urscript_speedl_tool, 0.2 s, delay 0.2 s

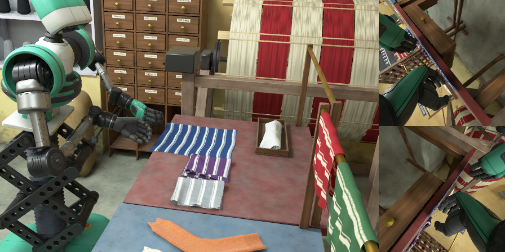R -158 685 1473, 75 25 -62, 58 21 79, 29, tips 15 25 124, 21 69 125, 4 69 125, -13 70 121, -28 71 109. L -114 682 1709, 92 26 30, -25 -22 94, 29, tips 15 -25 124, 21 -69 125, 4 -69 125, -12 -70 121, -27 -71 109. Base. Camera 1513, 1 39 92, 100 -3 0

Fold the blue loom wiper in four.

speedl(in_tool([0.002, 0.000, 0.004, 0.01, 0.37, 0.65]), a=5) # right
rq_move(177) # right
set_thumb([0.000, 0.000, 0.000]) # right
set_index([0.000, 0.000, 0.000]) # right
set_middle([0.000, 0.000, 0.000]) # right
set_ring([0.000, 0.000, 0.000]) # right
set_little([0.000, 0.000, 0.000]) # right
speedl(in_tool([0.005, 0.000, 0.003, 0.03, 0.35, -0.64]), a=5) # left
rq_move(176) # left
set_thumb([0.000, 0.000, 0.000]) # left
set_index([0.000, 0.000, 0.000]) # left
set_middle([0.000, 0.000, 0.000]) # left
set_ring([0.000, 0.000, 0.000]) # left
set_little([0.000, 0.000, 0.000]) # left
set_base([0.000, 0.000, 0.00])
